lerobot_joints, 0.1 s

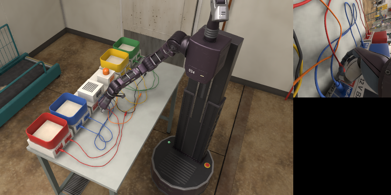R joints -11 37 11 80 25 -44 -34, 356 -499 27, -10 -53 -84, 95 20 -24, 1, tips 14 30 90, 17 48 92, 5 38 52, -9 37 46, -19 36 42. Torso joints 839. Base. Camera 1134 376 1262, -59 -40 -70, -59 80 4
{"j1.pos": -11.4, "j2.pos": 36.6, "j3.pos": 11.4, "j4.pos": 80.1, "j5.pos": 25.4, "j6.pos": -44.4, "j7.pos": -33.9, "grip.pos": 1, "thumb_x.pos": 14.5, "thumb_y.pos": 29.5, "thumb_z.pos": 90.4, "index_x.pos": 16.6, "index_y.pos": 47.7, "index_z.pos": 92.0, "middle_x.pos": 5.4, "middle_y.pos": 38.2, "middle_z.pos": 52.3, "ring_x.pos": -8.9, "ring_y.pos": 36.6, "ring_z.pos": 46.3, "little_x.pos": -18.6, "little_y.pos": 35.7, "little_z.pos": 42.2, "t1.pos": 839.5, "forward.pos": 0.0, "left.pos": 0.0, "turn_left.pos": 0.0}

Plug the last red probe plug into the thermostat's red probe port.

{"j1.pos": -11.4, "j2.pos": 36.5, "j3.pos": 11.5, "j4.pos": 80.2, "j5.pos": 25.3, "j6.pos": -44.5, "j7.pos": -33.8, "grip.pos": 0, "thumb_x.pos": 15.5, "thumb_y.pos": 38.5, "thumb_z.pos": 85.6, "index_x.pos": 17.5, "index_y.pos": 38.8, "index_z.pos": 86.1, "middle_x.pos": 5.5, "middle_y.pos": 37.4, "middle_z.pos": 53.1, "ring_x.pos": -9.1, "ring_y.pos": 36.7, "ring_z.pos": 46.0, "little_x.pos": -18.3, "little_y.pos": 35.9, "little_z.pos": 42.4, "t1.pos": 839.5, "forward.pos": 0.0, "left.pos": 0.0, "turn_left.pos": 0.0}
